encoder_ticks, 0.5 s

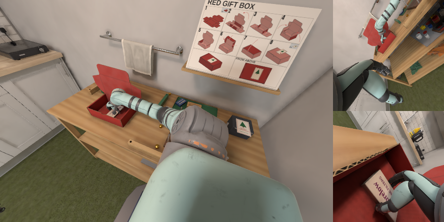R joints 28 41 -8 75 50 -70 19, 571 -435 17, 0 -21 -98, 100 6 -1, 53, tips 12 6 105, 18 72 105, 3 72 105. L joints 37 46 -30 107 92 -75 -11, 481 132 122, 19 -7 -98, -28 95 -12, 63, tips 12 -2 104, 18 -77 106, 3 -78 105. Torso joints 286. Base. Head -66 44. Camera 69 -75 595, 23 -66 -72, -91 -41 8
2371,2513,1956,2902,2614,1254,2263,53,12,6,105,18,72,105,3,72,105,2474,2569,1708,3266,3099,1198,1924,63,12,-2,104,18,-77,106,3,-78,105,286,0,0,2048,1297,2550

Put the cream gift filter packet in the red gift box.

2371,2513,1956,2901,2614,1253,2263,61,13,2,105,18,76,106,3,75,105,2475,2569,1708,3266,3099,1198,1924,63,13,-1,104,18,-78,106,3,-78,105,286,0,0,2048,1298,2550
